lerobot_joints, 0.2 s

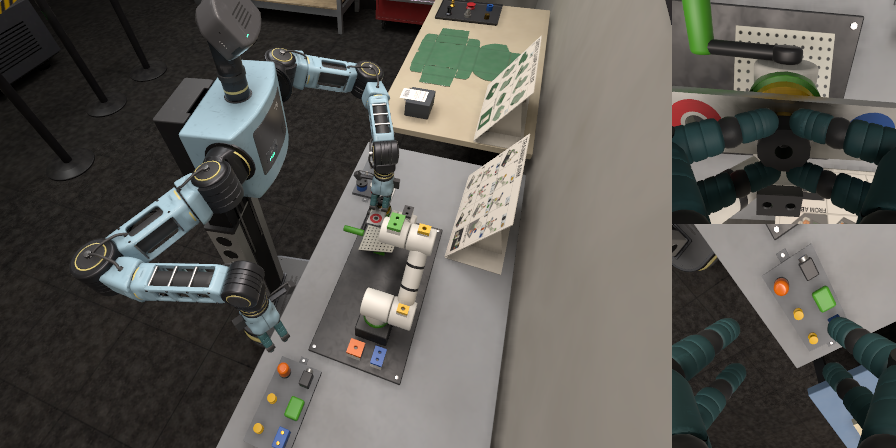R joints 98 131 -93 137 -92 95 -134, 220 -460 1075, 0 0 -100, 76 -64 0, 58, tips 18 -37 131, 19 37 131, -19 37 131, -19 -37 131. L joints 71 28 -90 103 -108 85 160, 413 53 954, 0 0 -100, 10 100 0, 6, tips 19 11 108, 19 -11 108, -19 -10 108, -19 9 108. Torso joints 803. Base. Camera 486 -735 1896, -17 58 -80, 98 21 -6
{"right_j1.pos": 97.8, "right_j2.pos": 131.0, "right_j3.pos": -93.4, "right_j4.pos": 136.6, "right_j5.pos": -91.5, "right_j6.pos": 95.2, "right_j7.pos": -134.2, "right_grip.pos": 52, "right_thumb_x.pos": 18.5, "right_thumb_y.pos": -37.2, "right_thumb_z.pos": 130.7, "right_index_x.pos": 18.6, "right_index_y.pos": 37.0, "right_index_z.pos": 130.6, "right_middle_x.pos": -18.6, "right_middle_y.pos": 37.3, "right_middle_z.pos": 130.5, "right_ring_x.pos": -18.6, "right_ring_y.pos": -37.1, "right_ring_z.pos": 130.6, "left_j1.pos": 71.1, "left_j2.pos": 27.9, "left_j3.pos": -89.9, "left_j4.pos": 102.9, "left_j5.pos": -108.2, "left_j6.pos": 85.5, "left_j7.pos": 160.2, "left_grip.pos": 5, "left_thumb_x.pos": 18.6, "left_thumb_y.pos": 10.7, "left_thumb_z.pos": 108.1, "left_index_x.pos": 18.6, "left_index_y.pos": -11.0, "left_index_z.pos": 108.2, "left_middle_x.pos": -18.6, "left_middle_y.pos": -9.6, "left_middle_z.pos": 108.0, "left_ring_x.pos": -18.6, "left_ring_y.pos": 9.4, "left_ring_z.pos": 107.7, "t1.pos": 802.7, "forward.pos": 0.0, "left.pos": 0.0, "turn_left.pos": 0.0}

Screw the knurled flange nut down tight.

{"right_j1.pos": 97.8, "right_j2.pos": 130.9, "right_j3.pos": -93.4, "right_j4.pos": 136.6, "right_j5.pos": -91.5, "right_j6.pos": 95.1, "right_j7.pos": -134.2, "right_grip.pos": 52, "right_thumb_x.pos": 18.5, "right_thumb_y.pos": -37.7, "right_thumb_z.pos": 130.7, "right_index_x.pos": 18.6, "right_index_y.pos": 37.1, "right_index_z.pos": 130.6, "right_middle_x.pos": -18.6, "right_middle_y.pos": 38.2, "right_middle_z.pos": 130.6, "right_ring_x.pos": -18.6, "right_ring_y.pos": -37.7, "right_ring_z.pos": 130.6, "left_j1.pos": 73.2, "left_j2.pos": 27.8, "left_j3.pos": -92.1, "left_j4.pos": 102.7, "left_j5.pos": -106.7, "left_j6.pos": 84.0, "left_j7.pos": 130.0, "left_grip.pos": 0, "left_thumb_x.pos": 18.6, "left_thumb_y.pos": 6.6, "left_thumb_z.pos": 105.1, "left_index_x.pos": 18.6, "left_index_y.pos": -3.4, "left_index_z.pos": 103.4, "left_middle_x.pos": -18.6, "left_middle_y.pos": -2.8, "left_middle_z.pos": 103.5, "left_ring_x.pos": -18.6, "left_ring_y.pos": 4.0, "left_ring_z.pos": 103.8, "t1.pos": 802.7, "forward.pos": 0.0, "left.pos": 0.0, "turn_left.pos": 0.0}
